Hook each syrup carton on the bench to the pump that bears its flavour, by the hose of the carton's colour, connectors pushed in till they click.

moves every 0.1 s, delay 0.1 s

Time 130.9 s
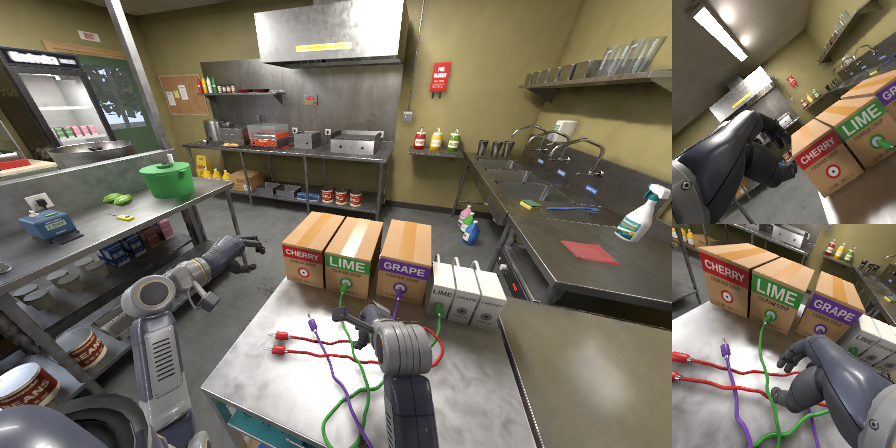C528 R511627340467593517531494595030t515524624i523569626m506569625r490540566l479539560e516631249 L443592372532570563465571439029t515475625i524431626m507431625r490460566l478461559e429636283

B494540558
B497537552
B500527537
B501512517
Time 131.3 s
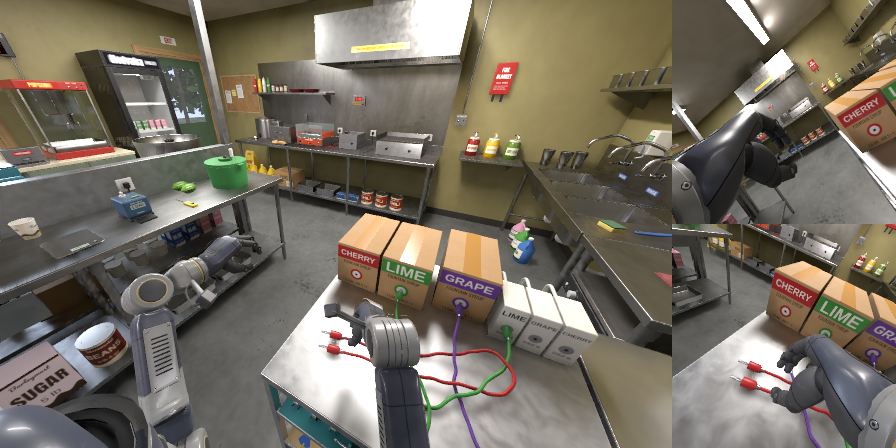C529 R513628339470594514531495595030t515524624i523569626m506569625r490540566l479539560e527630243 L444597373535571562468571437029t515475625i524431626m507431625r490460566l478461559e440635278

hold
hold
hold
hold
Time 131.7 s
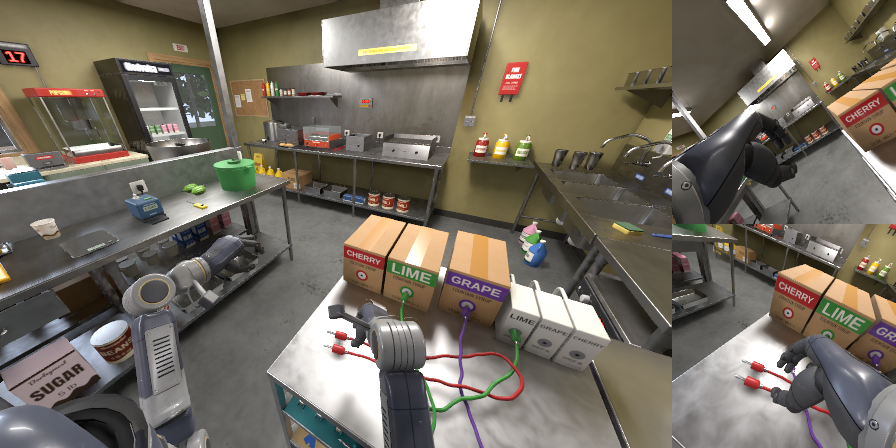C529 R511628341469594516531495595030t515524624i523569626m506569625r490540566l479539560e520630247 L443595374533571562467571438029t515475625i524431626m507431625r490460566l478461559e433635281

hold
hold
hold
hold
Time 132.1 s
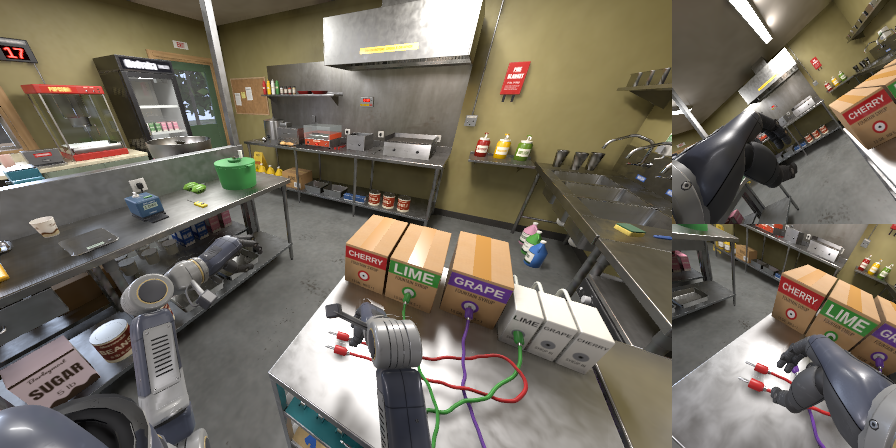C529 R512628340469594515531495595030t515524624i523569626m506569625r490540566l479539560e523630246 L443595373534571562467571437029t515475625i524431626m507431625r490460566l478461559e436635280

hold
R500509498
R499519497
R500528496500501500500
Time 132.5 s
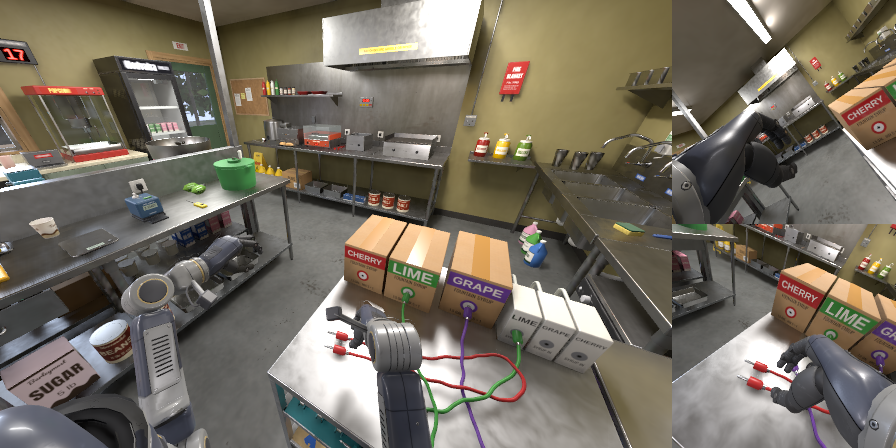C529 R512632340469594515531495595030t515524624i523569626m506569625r490540566l479539560e524632244 L443595374534571562467571437029t515475625i524431626m507431625r490460566l478461559e435635280

R501533496
R502528496
R501518497500501500500
R500508498
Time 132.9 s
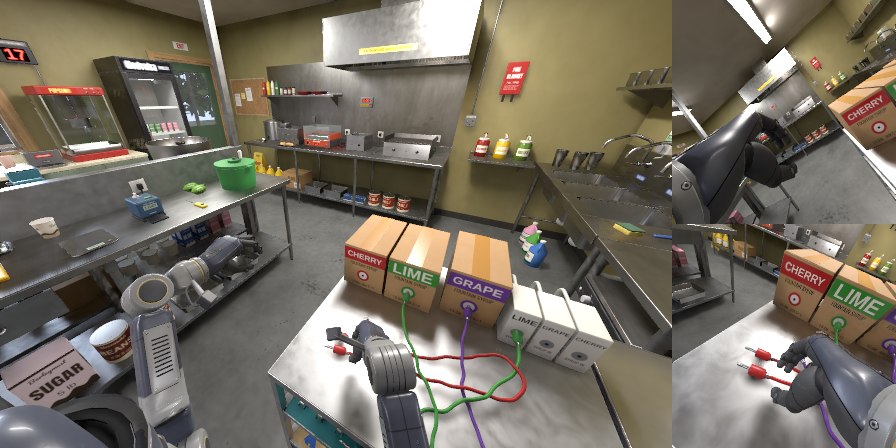C529 R512644339469594516533495594030t515524624i523569626m506569625r490540566l479539560e529636238 L443595374534571562467571437029t515475625i524431626m507431625r490460566l478461559e435635281

hold
hold
hold
hold
R494506506
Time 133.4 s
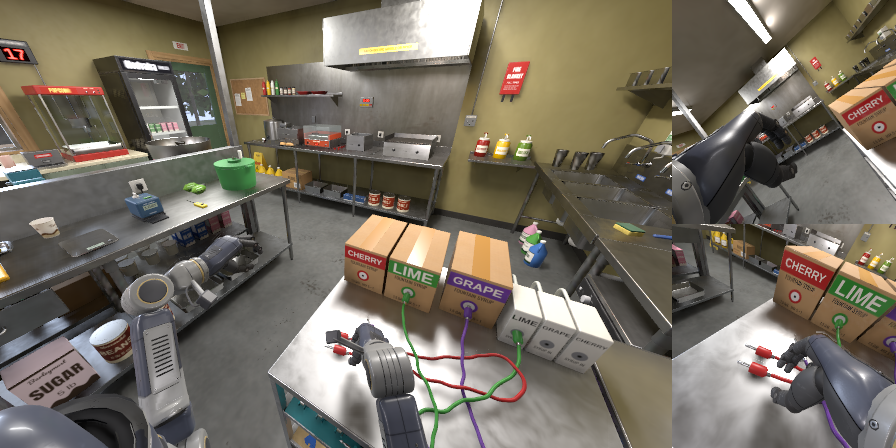C529 R512645339469594516533495594030t515524624i523569626m506569625r490540566l479539560e530636238 L443595374534571562467571437029t515475625i524431626m507431625r490460566l478461559e435635281

R487513513
R485519515501499500500
R487522513
R493518507
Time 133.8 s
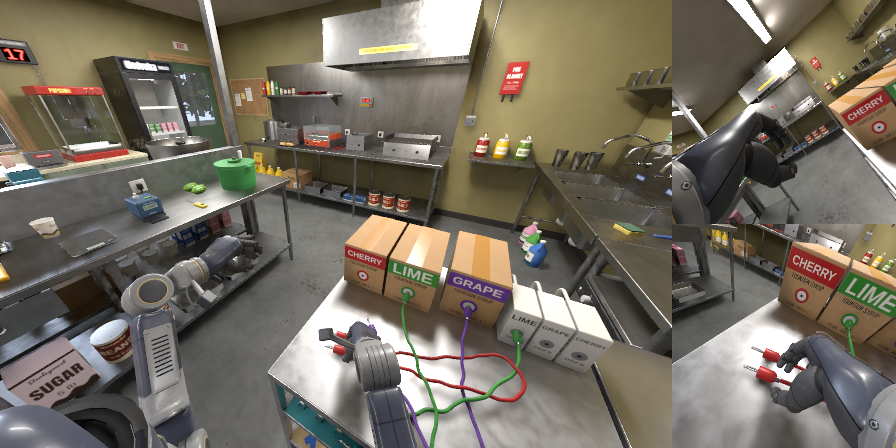C529 R506651344469594516532495595030t515524624i523569626m506569625r490540566l479539560e528635240 L443595374534571562467571437029t515475625i524431626m507431625r490460566l478461559e435635280

R498511501
R501505499
R501502498
hold
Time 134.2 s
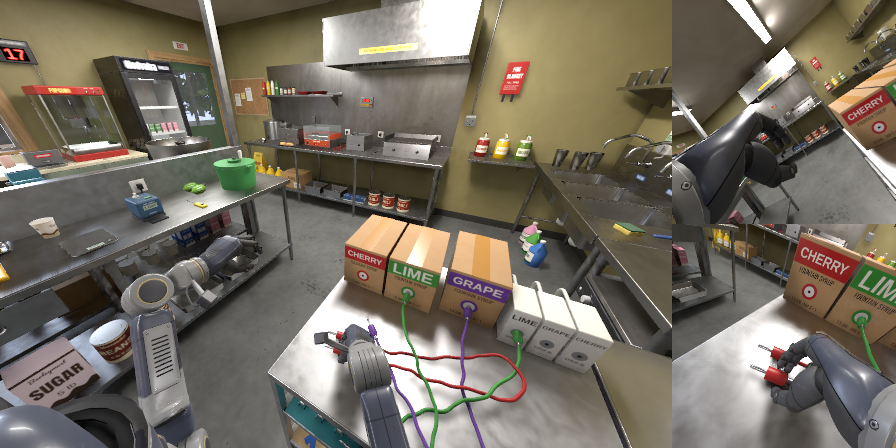C529 R505655346469594516532494595030t515524624i523569626m506569625r490540566l479539560e528635240 L443595374534571562467571437029t515475625i524431626m507431625r490460566l478461559e435635281

Rt500503501i500495500m500497501
Rt500504501i500494500m500496501
Rt500505500i500494500m500495500
R501503498t500506500i500494500m500494500
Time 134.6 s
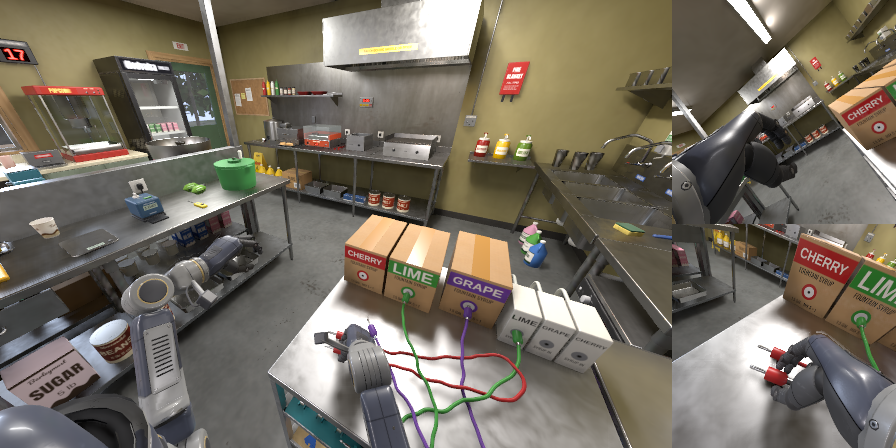C529 R505655346469594517532494595022t515528625i523564626m507566626r490540566l479539560e528635240 L443595374534571562467571437029t515475625i524431626m507431625r490460566l478461559e435635281

Rt500506500i500494500m500494500
Rt500500499i500499500m500495500
Rt500500499i500499499m500494500
Rt500509498i499493498m499497499
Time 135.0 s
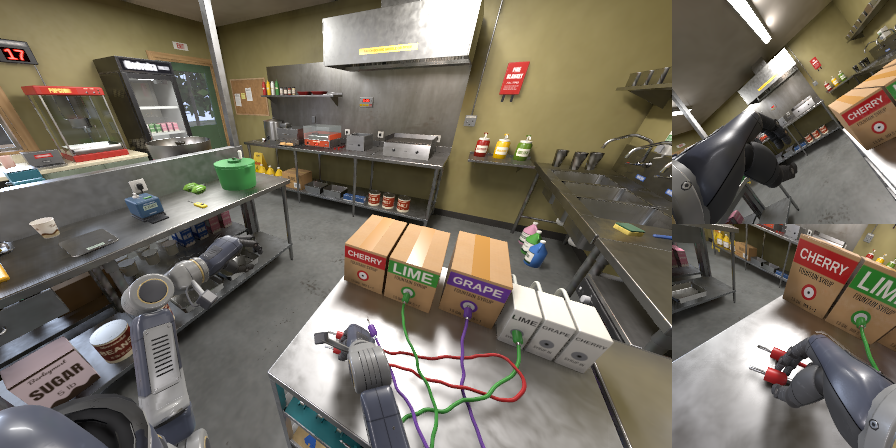C529 R505655346469594517532494595019t515528625i524562626m507561626r490540566l479539560e528635240 L443595374534571562467571437029t515475625i524431626m507431625r490460566l478461559e435635281

Rt502523494i498488497m499493497r500500498l500500498
Rt503534487i497483494m499488494r500500497l501500497
Rt505535485i497480492m499485493
Ri497479491m499484492r500500497l501501497
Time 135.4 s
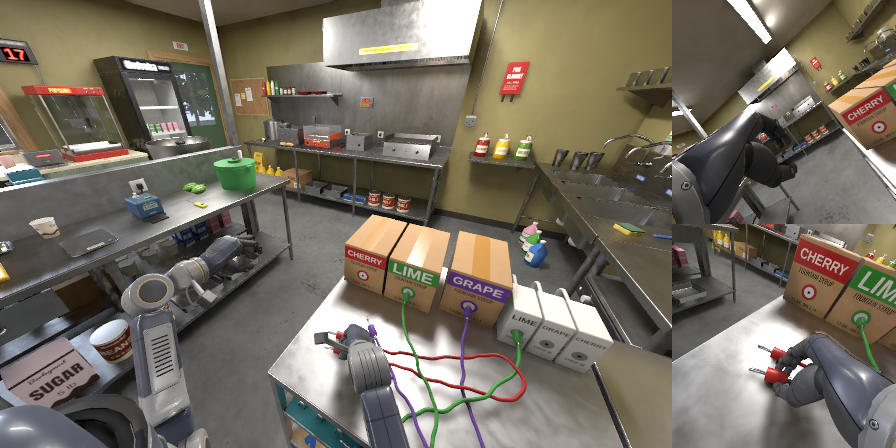C529 R505655346469594517532494595013t514533624i524561626m507561625r490540563l479539557e529635240 L443595374534571562467571437029t515475625i524431626m507431625r490460566l478461559e435635281

Rr500500497
Rm499485493l500500498
Rr500500497l500500498
hold
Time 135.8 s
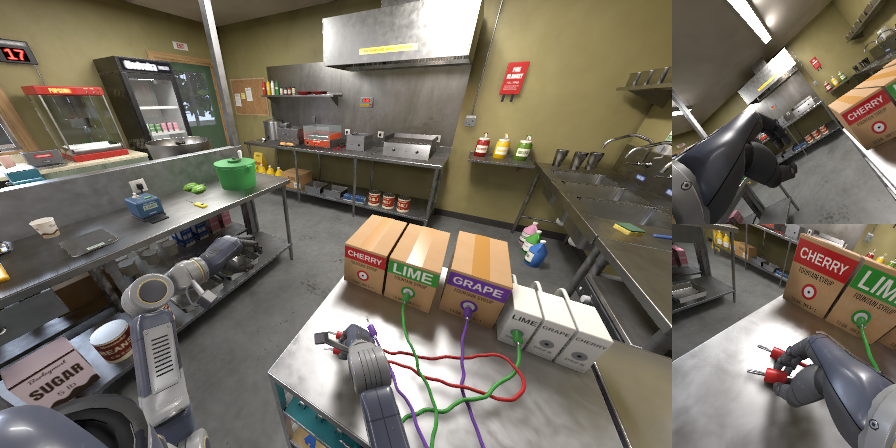C529 R505655346469594517532494594012t514533624i526560626m507560625r491540560l479540554e529635240 L443595374534571562467571437029t515475625i524431626m507431625r490460566l478461559e435635281

Rr500501497l500501498
hold
hold
Rt506533485i494479491r499501499l500501499
hold
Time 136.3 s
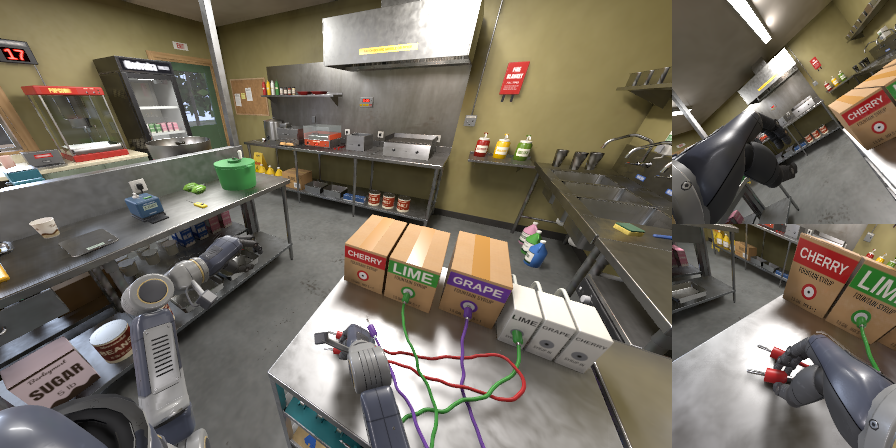C529 R505655346469594517532494594012t515533624i527560626m507560625r490541557l479541552e529635240 L443595374534571562467571437029t515475625i524431626m507431625r490460566l478461559e435635281

hold
Rm499486494r500501499l500501499
R504497497499502501500
R510487496498506503500
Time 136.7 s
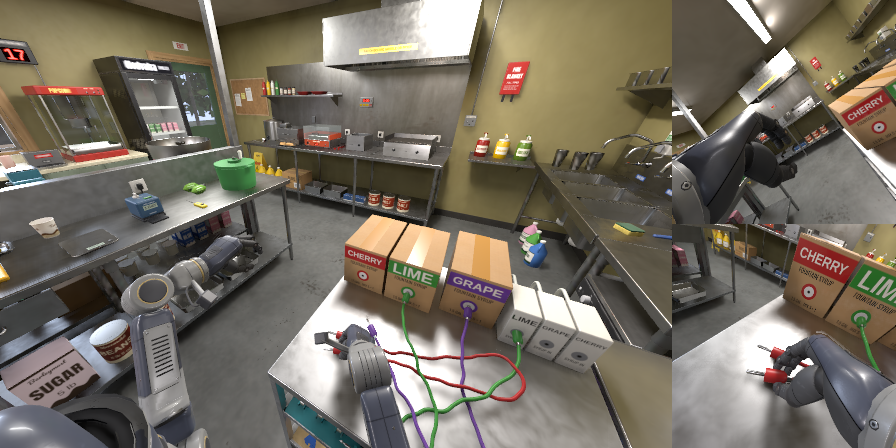C529 R505655346469594516533495594012t515533624i527560626m508560625r490542556l478542551e529635240 L443595374534571562467571437029t515475625i524431626m507431625r490460566l478461559e435635281

R517471494498511505500t507530487i493480492m498488494r500501499e490495504
R523455492497516507500t506524490i493483493m498490495
R522444491497517508500t507526490i494482493
R517440491497515507500t506529488i495480492m499488494
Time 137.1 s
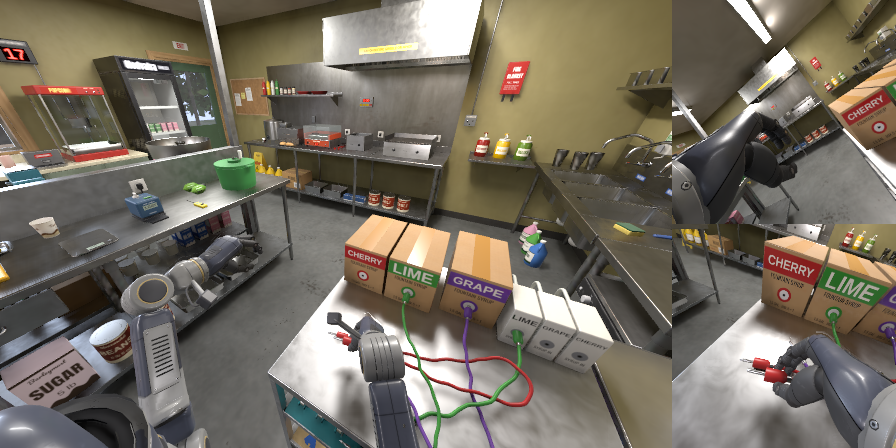C529 R514637343463591520553502585013t516533624i524561626m506560625r490543556l478542551e523632243 L443595374534571562467571437029t515475625i524431626m507431625r490460566l478461559e435635281

R514439491497513506500t506532486i496478491m499487494
R515439491497513506500t506533485i495477490m499487493
R521442489497515507500e476467530
R529447487496517508500e480465530
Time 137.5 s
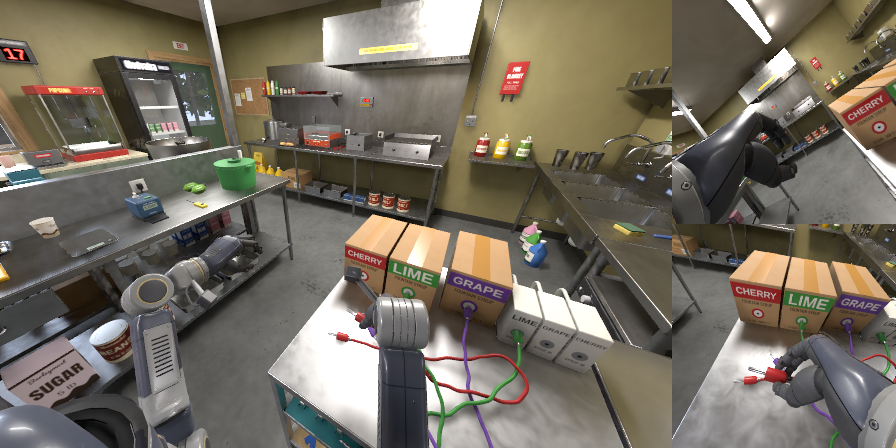C529 R521611340459588525569512571013t516533624i519562626m505559624r490543555l478542551e513620255 L443595374534571562467571437029t515475625i524431626m507431625r490460566l478461559e435635280

R539454485496518508500i501477491m501488494e486465530
R548461484497518508500e484459527
R553468483496518509500t502533485e478449523
R555474482496519509500e480442522
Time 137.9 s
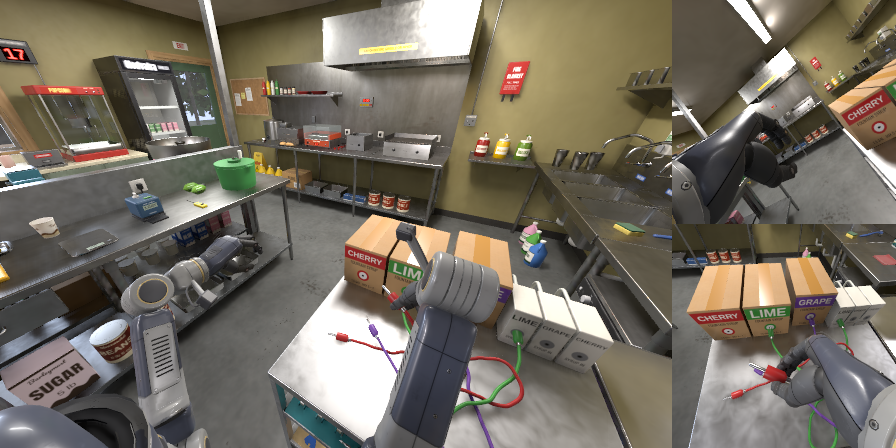C529 R540593334455583532583526549013t518533624i522562626m506559625r490543555l478542551e504601267 L443595373534571562467571437029t515475625i524431626m507431625r490460566l478461559e435635280

R557480482496519508500e487439521
R559485482496518508500e496436522
R560490482496518508500e511444525
R562498483496518507500t502533485e520454525
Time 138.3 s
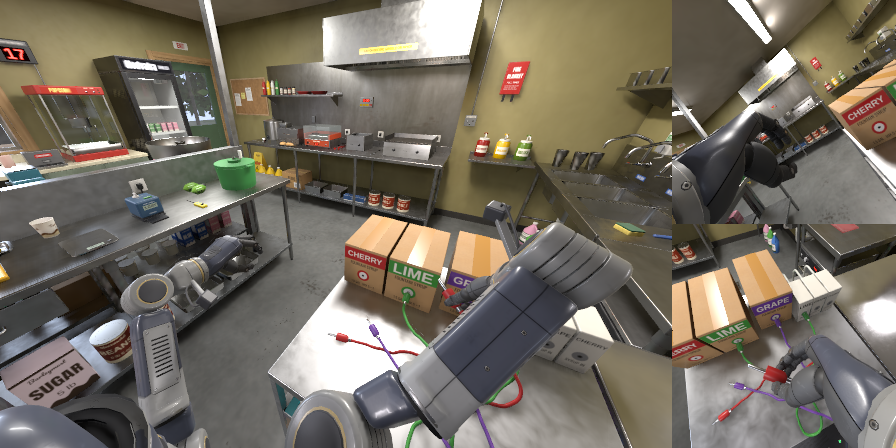C529 R566586327454579541589541522013t517533624i522562626m507559625r490543555l478542551e503575277 L443595373534571562467571437029t515475625i524431626m507431625r490460566l478461559e435635281

R562505484496517507500e530467527
R560512484496515507500e539483528
R559517485497514506500e542494526
R557521485497514505500t501533485e544499522
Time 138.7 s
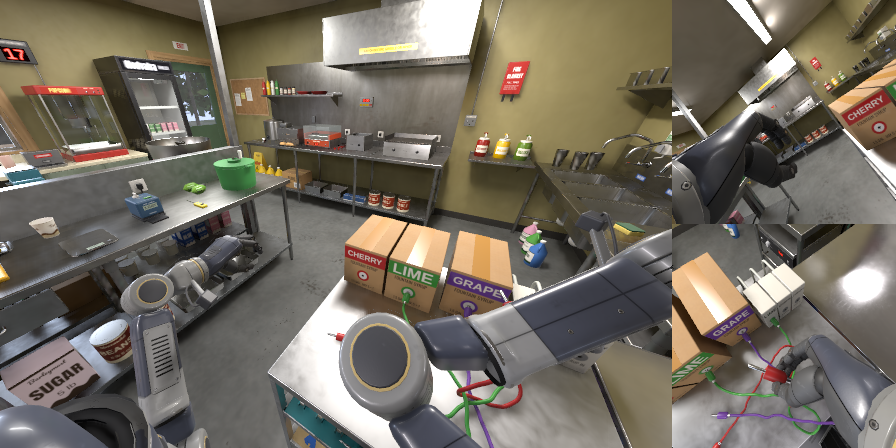C529 R592591321455576548586551499013t517533624i522562626m507559625r490543555l478542551e519565289 L443595373534571562467571437029t515475625i524431626m507431625r490460566l478461559e435635280

R556523485497514505500
R555525486497514506500
R553529487497514506500
R551534487497514506500e544508508
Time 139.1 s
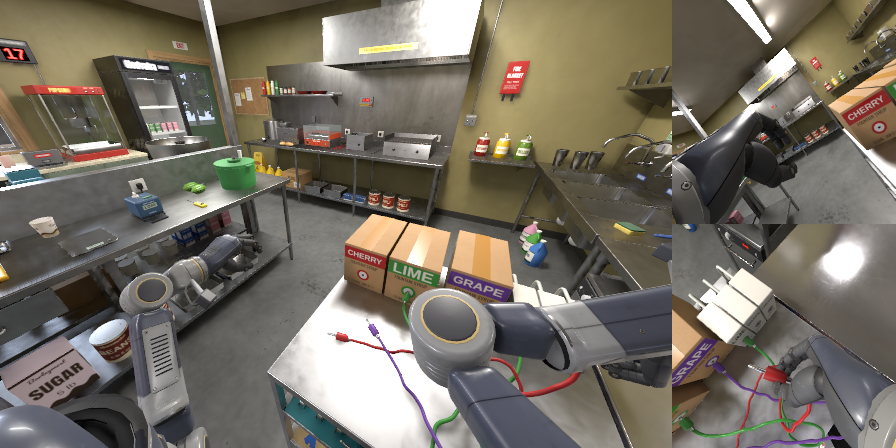C529 R616602315459574553578559478013t516533624i522562626m507559625r490543555l478542551e541566296 L443595373534571562467571437029t515475625i524431626m507431625r490460566l478461559e435635281

R544541489498514506500t500532485
R534548491498514506500
R526554494497514506500e525532497
R519557496497514506500e519532495
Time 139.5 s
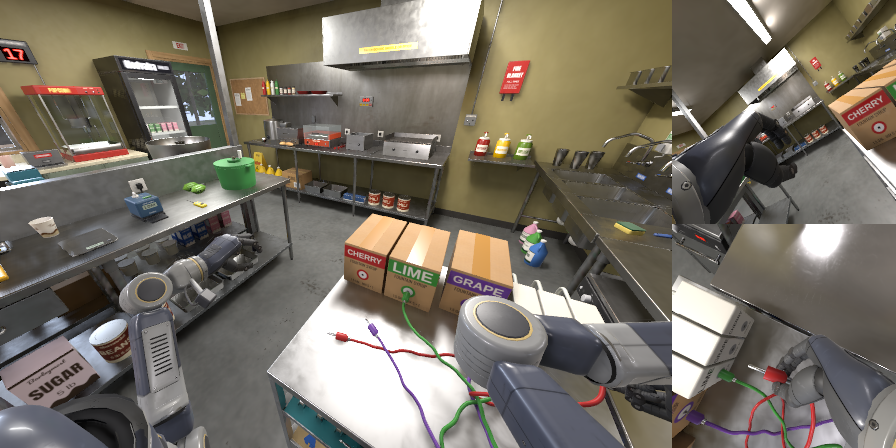C529 R632624312463572559565565461013t516533624i522562626m507559625r490543555l478542551e556576297 L443595373534571562467571437029t515475625i524431626m507431625r490460566l478461559e435635281

R520552499497514506500e521522495
R527539504497515506500e529512495
R529524506497513505500
R523514505498509504500t499532486
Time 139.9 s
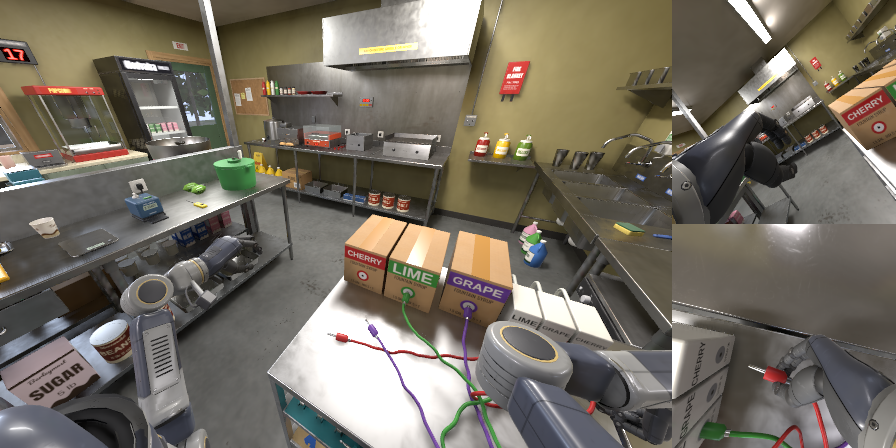C529 R643642314470572563548569445013t516533624i522562626m507559625r490543555l478542551e567582294 L443595373534571562467571437029t515475625i524431626m507431625r490460566l478461559e435635280

R514506502499505502500
R505501500
hold
R499499499500500500500
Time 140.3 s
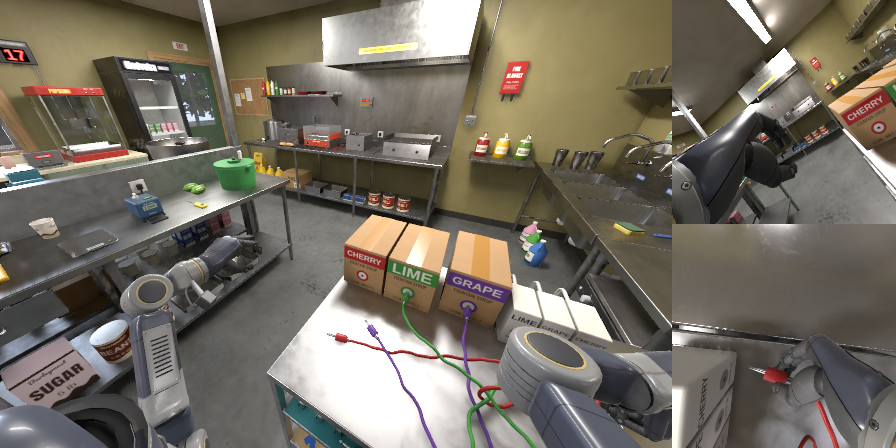C529 R647644315471572564544569442013t516533624i522561626m507559625r490543555l478542551e571583293 L443595373534571562467571437029t515475625i524431626m507431625r490460566l478461559e435635280

hold
hold
hold
R500499501502497499500t498532486
R499499502504494497500
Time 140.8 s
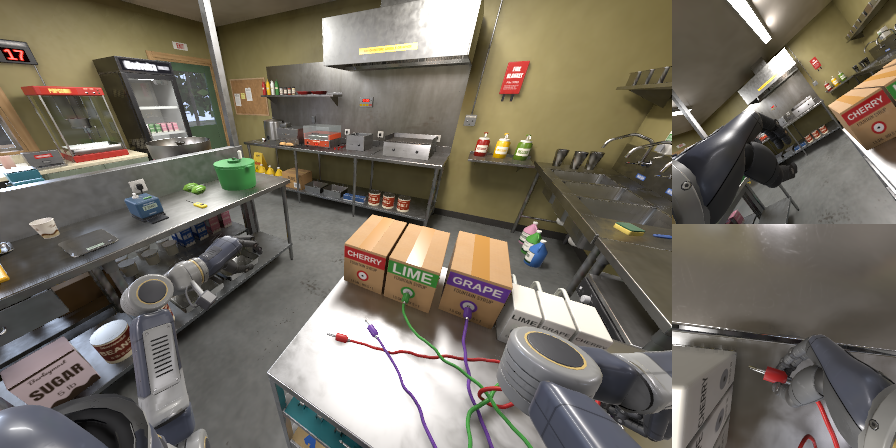C529 R647644316470571564545569444013t515533624i522561626m507559625r490543555l478542551e571583293 L443595373534571562467571437029t515475625i524431626m507431625r490460566l478461559e435635280

R499499504506491496500
R500499505507489496500
R501500504505491497500
R500500502504494498500
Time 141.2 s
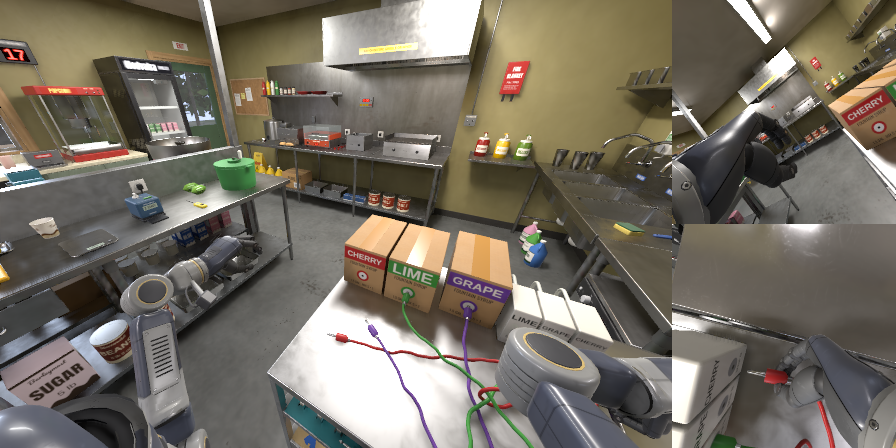C529 R647644318465567565555571456013t513532624i522560626m507560625r490543555l478542551e571583293 L443595373534571562467571437029t515475625i524431626m507431625r490460566l478461559e435635280

hold
hold
Rt503532486i499479491m499486493
hold
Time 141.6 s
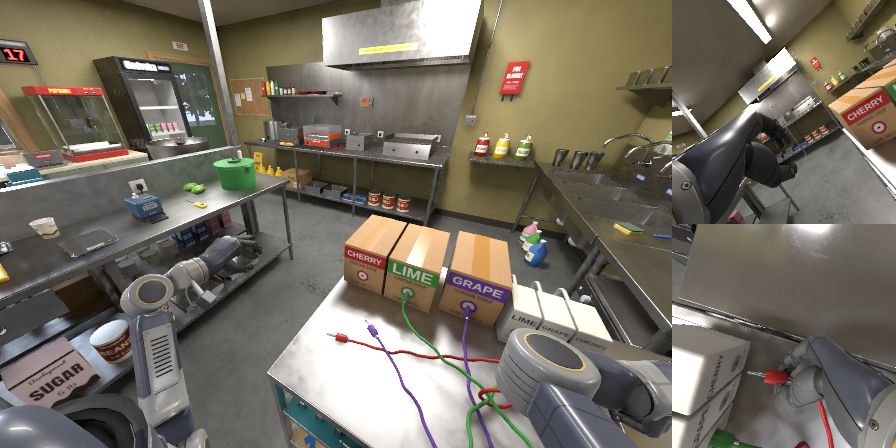C529 R647644318464566566557571459012t513533624i523560626m507560625r490543555l478542551e571583293 L443595373534571562467571437029t515475625i524431626m507431625r490460566l478461559e435635280

hold
Ri495483493
hold
Rt505532486m498486492
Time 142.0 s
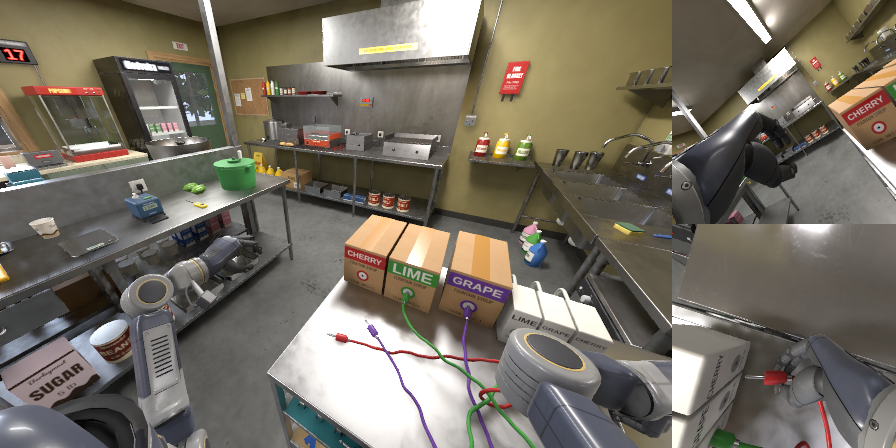C529 R647644318464566566557571459011t512533624i527558626m507559625r490543555l478542551e571583293 L443595373534571562467571437029t515475625i524431626m507431625r490460566l478461559e435635280

hold
R499500499
Rt507535485i494481493m499485493
R500499499500499500500
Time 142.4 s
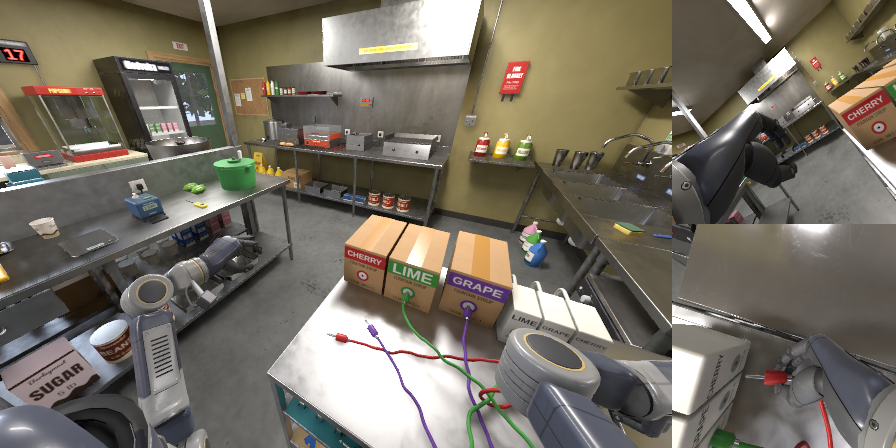C529 R646644318464566566557571459011t512533624i527559626m505559624r490543555l478542551e571583293 L443595373534571562467571437029t515475625i524431626m507431625r490460566l478461559e435635280

R500499499
R500499499498501501500
R500499499495504502500
R500499500493506503500
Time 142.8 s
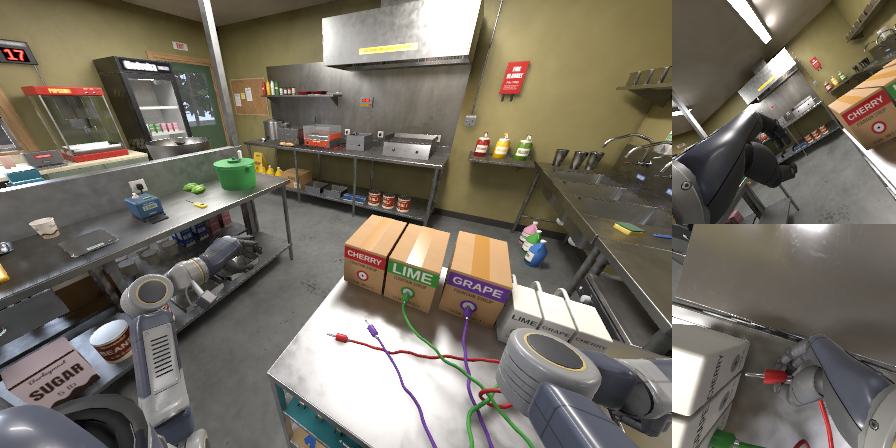C529 R646644318465568564554571455011t513533624i527559626m505558625r490543555l478542551e571583293 L443595373534571562467571437029t515475625i524431626m507431625r490460566l478461559e435635280

R500499500492507504500t506535484i493479492m501485493
R501499499492507505500
R501499499493506504500
R500499499494505503500
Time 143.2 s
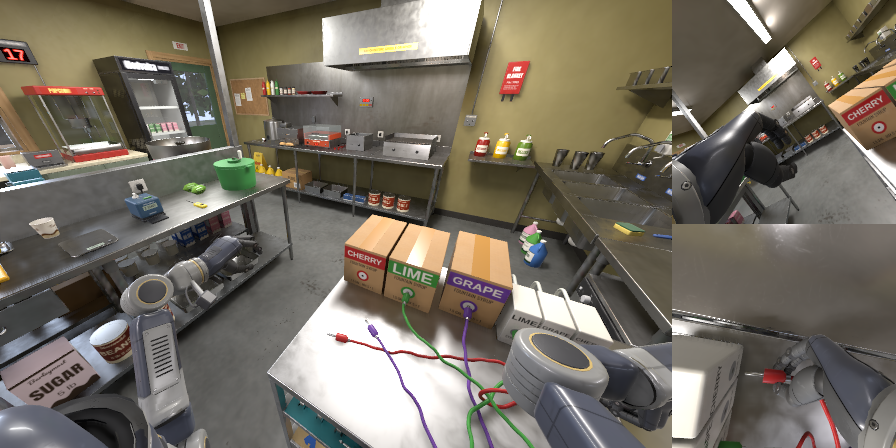C529 R647644318466573559544568441011t515533625i527560627m507558625r490543555l478542551e574583293 L443595373534571562467571437029t515475625i524431626m507431625r490460566l478461559e435635280

R500499499496504502500t504536484i493478491m498484492
R500499499498502501500
R500499499
hold
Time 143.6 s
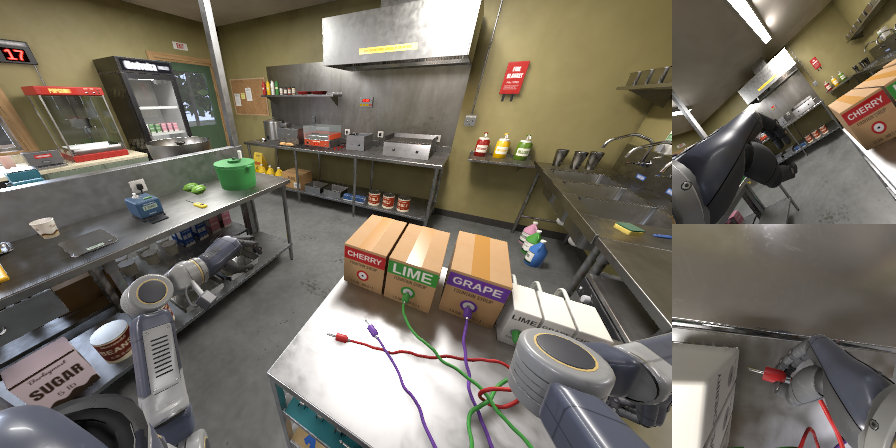C529 R647644319467575557541566437011t518533625i522562627m506556625r490543555l478542551e575582292 L443595373534571562467571437029t515475625i524431626m507431625r490460566l478461559e435635280

hold
Rt501536483i498475490
hold
hold
